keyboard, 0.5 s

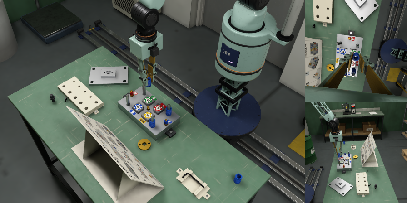R -34 1017 1045, 1 100 -2, 74 0 67, 27. Base. Camera 1198, -1 75 66, 100 1 0

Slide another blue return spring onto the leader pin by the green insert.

> a17 f13 w23 x27
